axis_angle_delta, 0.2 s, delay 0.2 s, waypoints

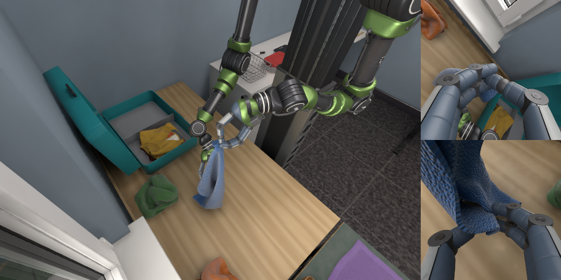R 471 54 86, 50 53 -69, 75 -66 3, 0, tips 0 -6 141, 12 9 145, -12 6 144. L 490 132 446, 74 1 -67, 50 -68 54, 0, tips 0 0 140, 12 0 143, -12 -2 144. Base. Camera 773 421 942, -41 -49 -77, -80 60 3

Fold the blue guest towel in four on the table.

right position: -0.1 1.1 -1.8; rotation: 0.83 0.56 0.02 3.5; thumb: 0.0 2.1 -1.3; index: 0.0 -2.2 -1.2; middle: 0.0 -1.8 -0.9
left position: 0.0 -1.8 0.8; rotation: 0.62 -0.28 -0.73 0.7; thumb: 0.0 -1.9 -1.2; index: 0.0 1.7 -1.0; middle: 0.0 1.9 -1.1
base: 0.0 0.0 0.0
